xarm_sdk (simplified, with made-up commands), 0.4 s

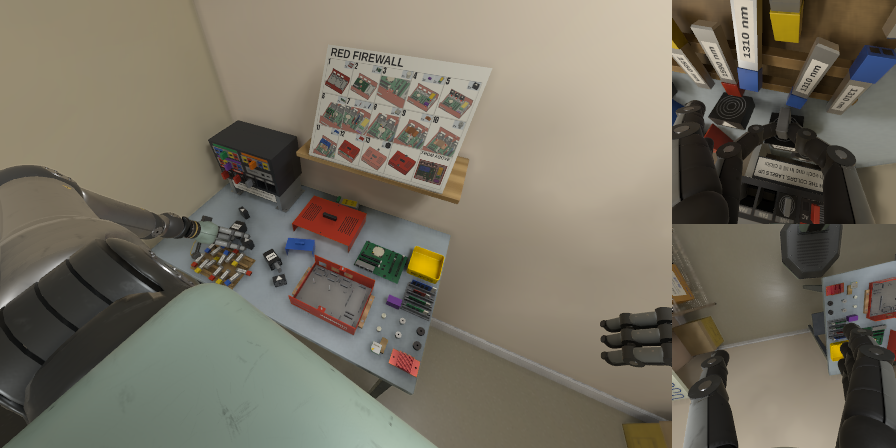R 384 -270 1329, 0 0 -100, 0 100 0, 126, tips 0 -75 145, 23 74 147, 0 74 147, -23 74 147. L 363 707 902, 58 -6 -81, -12 98 -16, 6, tips 0 11 144, 23 -90 139, 0 -12 145, -23 -90 139. Base. Camera 117 46 1654, 53 36 -76, 56 -83 0
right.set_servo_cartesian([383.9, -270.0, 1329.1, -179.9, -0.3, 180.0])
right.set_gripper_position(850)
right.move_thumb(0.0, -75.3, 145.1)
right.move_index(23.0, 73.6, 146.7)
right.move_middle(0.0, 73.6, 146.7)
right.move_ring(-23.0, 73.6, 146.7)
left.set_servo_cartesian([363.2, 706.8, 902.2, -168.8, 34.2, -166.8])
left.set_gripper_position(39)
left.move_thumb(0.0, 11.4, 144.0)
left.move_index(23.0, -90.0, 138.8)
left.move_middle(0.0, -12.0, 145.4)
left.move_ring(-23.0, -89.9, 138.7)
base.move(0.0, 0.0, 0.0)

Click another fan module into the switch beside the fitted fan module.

right.set_servo_cartesian([383.6, -270.4, 1329.2, -180.0, -0.3, 180.0])
left.set_servo_cartesian([365.6, 705.8, 972.7, -168.7, 34.2, -166.8])
left.set_gripper_position(0)
left.move_thumb(0.0, -12.2, 131.2)
left.move_index(23.0, -79.4, 144.7)
left.move_middle(0.0, 23.1, 124.3)
left.move_ring(-23.0, -79.2, 144.7)
